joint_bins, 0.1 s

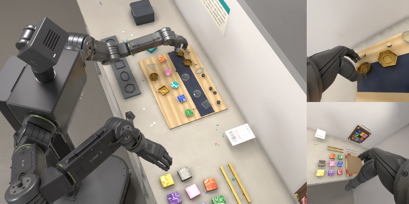R joints 144 48 -122 121 90 -68 70, 474 -165 449, 0 0 -100, 100 0 0, 81, tips 13 -10 103, 18 89 104, 3 90 105, -11 90 102, -24 88 86. L joints 3 33 29 75 10 -62 29, 416 631 43, 0 0 -100, -54 -84 0, 43, tips 13 -12 104, 20 -67 105, 5 -68 105, -8 -34 56, -18 -33 50. Torso joints 870. Base. Camera 598 -602 1531, -14 51 -85, 97 24 -2

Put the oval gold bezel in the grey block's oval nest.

128 128 128 128 128 128 128 255 128 128 128 128 128 128 128 128 128 128 128 128 128 128 128 128 128 128 128 128 128 128 136 128 128 128 128 128 128 128 128 128 128 128 128 128 128 128 128 128 128 128
